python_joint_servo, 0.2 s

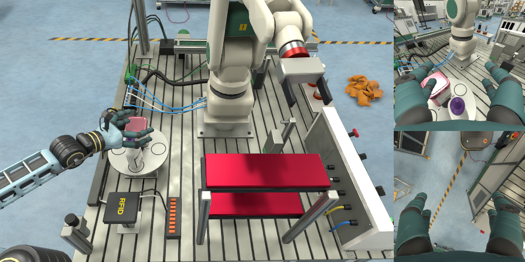R joints 109 47 -91 88 -77 103 133, 505 -235 398, 0 0 -100, 0 100 0, 112, tips 19 -66 131, 19 66 131, -19 66 131, -19 -66 131. L joints 105 143 -114 123 -109 14 -90, 357 597 306, 90 28 -33, 29 -96 0, 90, tips 19 53 131, 19 -54 131, -19 -54 131, -19 54 131. Torso joints 873. Camera 245 68 922, 34 53 -78, 86 -50 3
right.servo_j([1.895, 0.817, -1.594, 1.540, -1.351, 1.790, 2.316])
right.gripper.move(0.112)
right.move_thumb(0.019, -0.066, 0.131)
right.move_index(0.019, 0.066, 0.131)
right.move_middle(-0.019, 0.066, 0.131)
right.move_ring(-0.019, -0.066, 0.131)
left.servo_j([1.832, 2.499, -1.986, 2.143, -1.896, 0.240, -1.562])
left.gripper.move(0.090)
left.move_thumb(0.019, 0.053, 0.131)
left.move_index(0.019, -0.054, 0.131)
left.move_middle(-0.019, -0.054, 0.131)
left.move_ring(-0.019, 0.054, 0.131)
torso.move(0.873)

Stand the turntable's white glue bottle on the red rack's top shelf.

right.servo_j([1.894, 0.815, -1.595, 1.537, -1.352, 1.788, 2.315])
left.servo_j([1.600, 2.548, -2.027, 2.174, -1.861, -0.015, -1.572])
